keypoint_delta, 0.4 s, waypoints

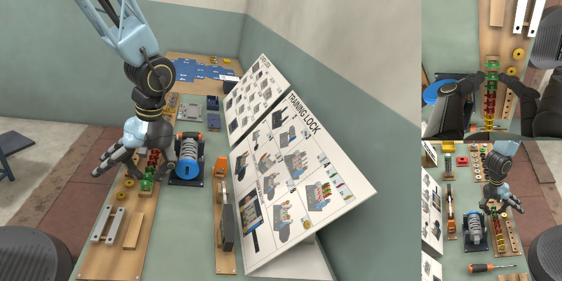R -115 437 481, -3 100 0, -100 -3 -3, 27, tips 0 -26 176, 30 124 157, 0 24 178, -30 125 157. Camera 487, 7 54 84, 99 -12 0

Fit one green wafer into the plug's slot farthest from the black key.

R500495499482500500516501501t500511496i500490508m500482493r500490509
